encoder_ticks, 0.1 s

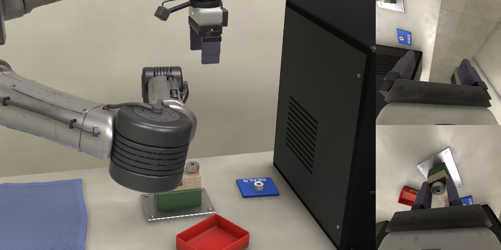R joints 82 43 -95 125 79 -85 100, 406 -152 95, 0 0 -100, 31 95 0, 34. L joints 96 22 -84 90 96 -98 69, 540 53 265, 0 0 -100, 0 100 0, 94. Torso joints 389. Camera 223 -1149 650, 21 89 -42, 97 -22 1
2981,2539,968,3465,2950,1081,3188,34,3145,2294,1088,3074,3141,935,2837,94,389

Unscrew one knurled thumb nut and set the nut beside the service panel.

2967,2540,985,3464,2947,1069,3500,21,3145,2293,1088,3074,3141,934,2837,94,389
